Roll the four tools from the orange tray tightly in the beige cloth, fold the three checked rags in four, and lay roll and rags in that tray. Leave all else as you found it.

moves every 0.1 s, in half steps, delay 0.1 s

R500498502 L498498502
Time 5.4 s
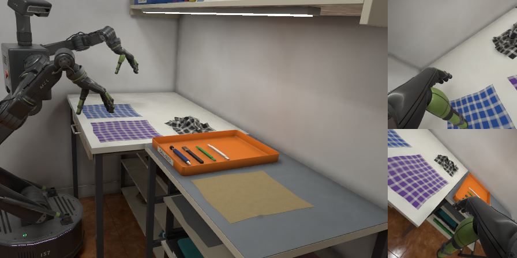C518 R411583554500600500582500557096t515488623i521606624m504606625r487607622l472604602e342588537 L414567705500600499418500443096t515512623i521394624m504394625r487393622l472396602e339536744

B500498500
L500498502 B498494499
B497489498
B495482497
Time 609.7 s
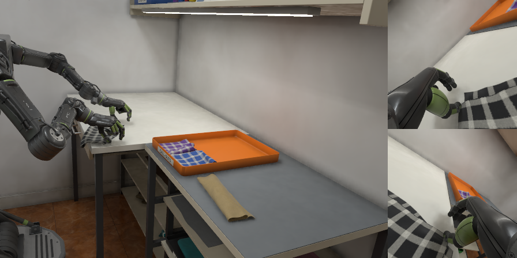C518 R424620582534593516592463515034t515523624i524572625m506572625r490540566l479539560e391596494 L421620650534593515411537473034t514477624i523429626m506428625r490460566l478461560e326559682

R498496498t500502500l501500500 L498496498t501488498i500507499m500505499r500499498l501500497
R500490498498498500500t500506499i499497499m500497499l500500499 L500490498500500500500t501482495i499509498m500507497r500500497
R498482500498496500500t500499500i500499500m500499500l500500501 L496484499m500507498r500500497
R496480499496490501500t500505499i500497499m500498499l500500499 L492482498499500504500t499508502i500496501m500498501r500500502l500500502
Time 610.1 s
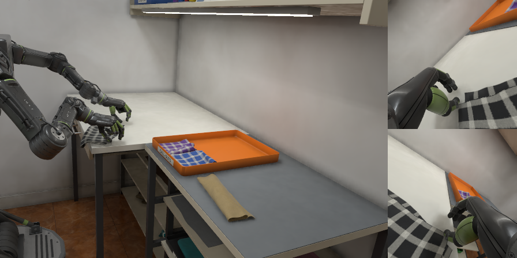C518 R424619582534593516592464516026t515527624i523568625m506568625r490540566l479539559e392595494 L421619650534593516411537474012t516463621i523438624m506435623r490460564l479461557e326558682

R494482501493484505500t500498501i501501501m500501501l500500501 L488484499496502507500t499514504i501493502r500500502l500500502
R493486503490476506500 L485488501496504511500
R495490505488470508500 L482492500495504513500r500500501l500500501
R493490505486468509500t500499500l501500500 L482492500495504513500
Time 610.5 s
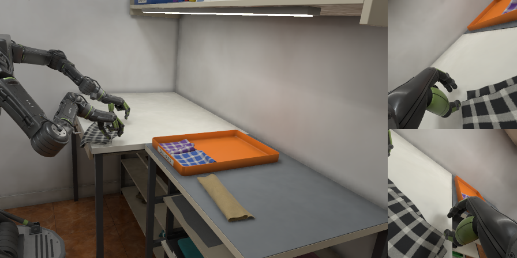C518 R422616583529595515589468531028t515526625i524568626m506568626r490540566l478539560e395592492 L418616650528595513408530474027t515474624i524432625m506432625r490460565l479461559e325555684

R493488505486468509500 L482494500495504515500
R493490505488468510500e523464487 L482494500495504515500
R493490505488468510500 L480494500495504515500
R493490505486466509500 L482494500495502513500e499474504
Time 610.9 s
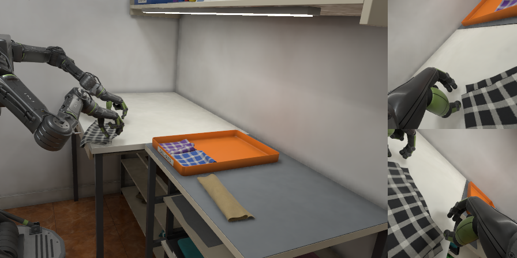C518 R420615584518598510579479558028t515525625i524568626m506568626r490540566l479539560e400583488 L413615650516598508404518477028t515475624i524432625m506432625r490460566l478461560e323550685

R493492505488466508500 L484494499495502513500e502474502
R495496505490466506500 L488496497496502511500e502486500
R495500503492466507500 L490498500496502507500
R496502501492464507500 L494500499497500505500
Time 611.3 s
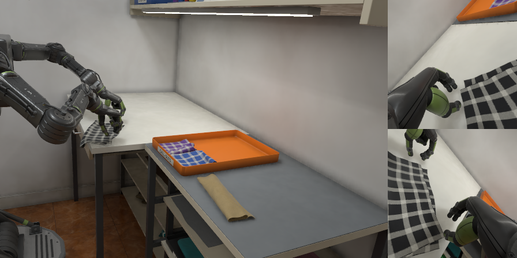C518 R419614585512599506564487575028t515525625i524568626m506568626r490540566l479539560e402578487 L411615650509599504403510477028t515475624i524432625m506432625r490460566l478461560e323547686

R496504501494464507500 L496500499497500505500
R498504502497464505500
R497504503497464505500 L498500500499500504500
R497502503495464505500 L496500499499500504500
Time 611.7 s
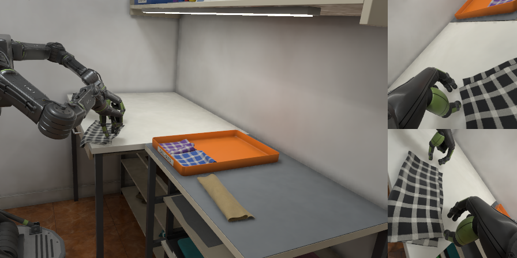C518 R418615586506600505539493592028t515525625i524568626m506568626r490540566l479539560e404573484 L410616649505600502403506477028t515475624i524432625m506432625r490460566l478461560e323546686

R497502503495464505500 L496500499497500503500
R498502502495466505500 L496500499497500503500
R498504502497470505500 L498500500499500504500
R498502502497476503500 L498500498
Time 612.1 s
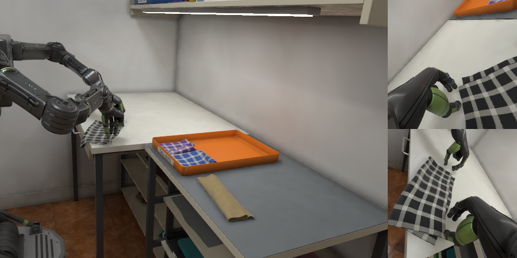C518 R418616586501600502515497599028t515525625i524568626m506568626r490540566l479539560e406570485 L410616649502600501403503477028t515475624i524432625m506432625r490460566l478461560e324545685

R498500502498484502500 L498500498500500502500
hold
hold
hold
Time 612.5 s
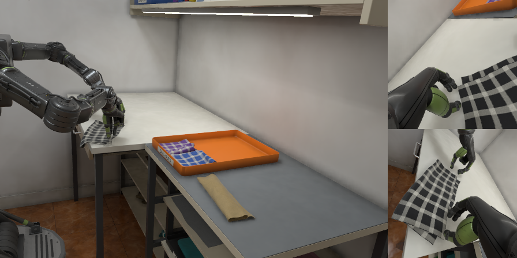C518 R418616587501600501508498600028t515525625i524568626m506568626r490540566l479539560e407569486 L410616649501600501403502477028t515475624i524432625m506432625r490460566l478461560e324545685

hold
R498504500 L498502498
R498510502 L499508496
R498516502 L499514494
R498516502 L502516492
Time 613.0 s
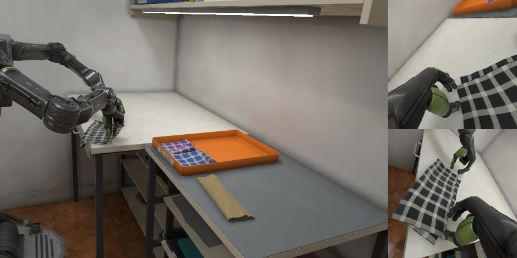C518 R418618587500600501508498600028t515525625i524568626m506568626r490540566l479539560e407570487 L410618649501600500403501477028t515475624i524432625m506432625r490460566l478461560e324546685

R498516502 L501514494
R498512502 L499510496
R498510500 L498508498
R498506498 L498506498
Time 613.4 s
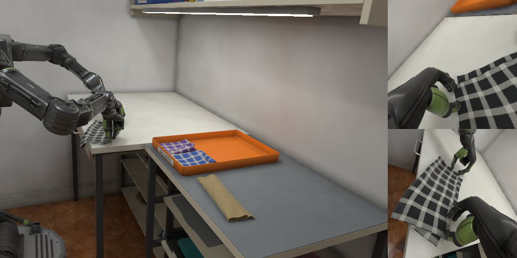C518 R417622587500600502508498600028t515525625i524568626m506568626r490540566l479539560e406571487 L410621648501600500403501477028t515475624i524432625m506432625r490460566l478461560e326548684

R498504498 L498504500
R498506498 L498504500
hold
Ri499500500
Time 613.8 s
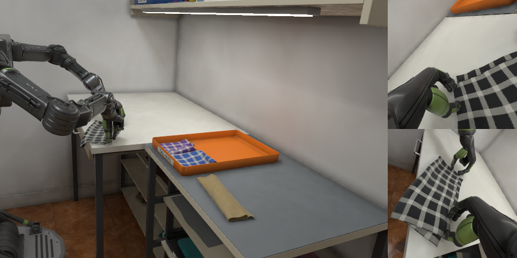C518 R417622587501600502508498600028t515525624i524568626m506568626r490540566l479539560e406572487 L410622648502600501403502477028t515475624i524432625m506432625r490460566l478461560e326549684

hold
Ri500501500
Rt500506500i500494500m500494500 Lt501494500i500505500m500504500
hold
Rm500494500 Li500505500m500504500
Rt500505500i500494500m500494500 Lt500495500i500505500m500504500
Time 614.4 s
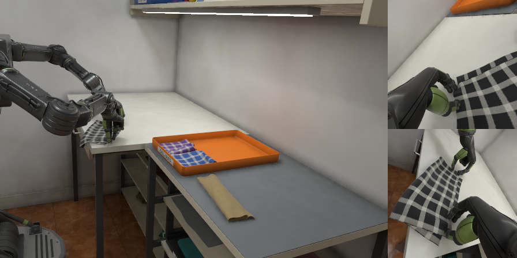C518 R417622588501600502508498600018t515530625i524564626m506563626r490540566l479539560e406572487 L410622648502600500403502477020t515470624i524436625m506435625r490460566l478461560e326549684

Rt500505500i500493500m500494500 Lt500496500i500505500m500504500
Rt500505500m500494500 Lt500495500i500506500m500504501
Rt500505500i500494499m500494499 Lt500495500i500506500m500504501
Rt500505500i500498499m500494499 Lt500495500i500506500m500505500
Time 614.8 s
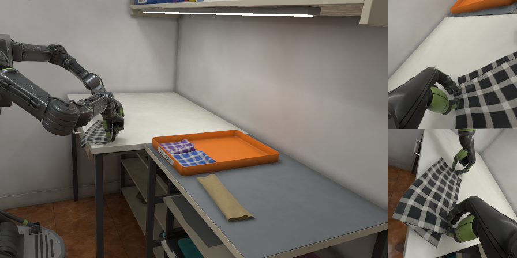C518 R417622588501600503508497600009t515535625i524560626m506557626r490540566l479539560e406572487 L410621648502600500403502477012t515467625i524441626m506439626r490460566l478461560e326549684

Rt500505500m500494500 L498504500500500500500t500494500i500507500m500506500
Rt500505500m500495500 Lt500494499i499507499m500506499
R499506496t500506500m500495500 Lt500493500i499508499m500506500
Rt500508499m500495499 Lt500493499i499507498m500506499
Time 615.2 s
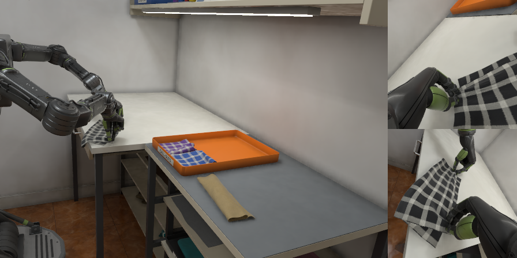C518 R418622588501600502508498600003t515538625i524560626m506552627r490540566l479539560e406572487 L410621647502600500403502477000t515462625i524447626m506447625r490460566l478461560e326549684

Rt500507498i499496499m500496498 Lt500495500m500505500
Rt501515495i498492498m499492496r500500498l500500498 Lt500496498i499503499m500501499
Rt502522491i498489496m498488493r500500497 Lt501488496i498506498m499504498r500500499l501500499
Rt502524490i498488496m498487493l501500497 L496506501t502480492i497510496m499507496r500500497l501500497
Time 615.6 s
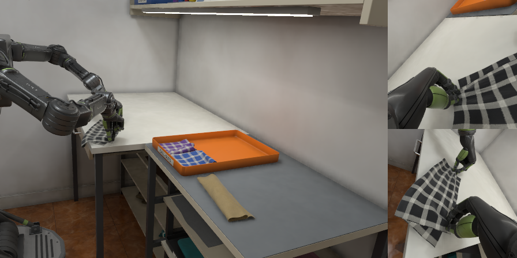C518 R418622588501600502508498600000t515540625i523557625m506552627r490540564l479539558e406572487 L411621647502600500403502477000t515461625i525449626m506450625r490460566l479461559e326549684

Ri498490496r500500497 Lt502475490i496512495m499509495
Rr500500497l501501497 Lr500500497
L496504501r500500497l501500498
Rr500500497l500500498 Ll501500498
